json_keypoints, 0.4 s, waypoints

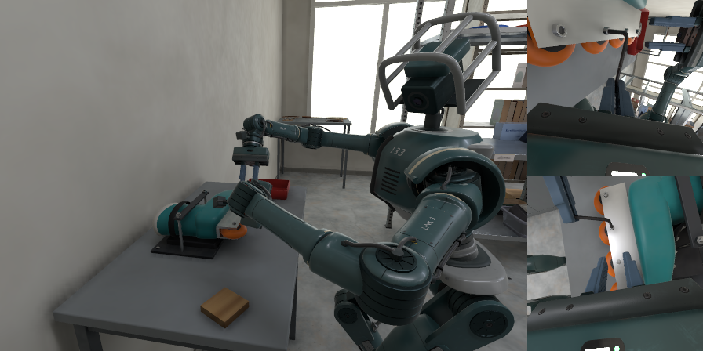R 533 19 141, 0 57 -82, 100 1 1, 26. L 463 126 119, -1 -88 -47, -18 -46 87, 4. Base. Camera 330 831 438, 18 -94 -30, -98 -18 -1
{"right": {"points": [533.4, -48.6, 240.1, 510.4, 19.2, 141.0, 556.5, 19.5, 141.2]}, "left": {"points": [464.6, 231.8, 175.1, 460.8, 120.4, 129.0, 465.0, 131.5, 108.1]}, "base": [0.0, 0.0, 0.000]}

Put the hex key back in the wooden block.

{"right": {"points": [533.8, -48.2, 239.8, 510.8, 19.5, 140.8, 556.9, 19.8, 141.0]}, "left": {"points": [478.5, 237.9, 174.7, 463.9, 128.6, 126.3, 468.2, 137.5, 108.9]}, "base": [0.0, -0.1, 0.000]}
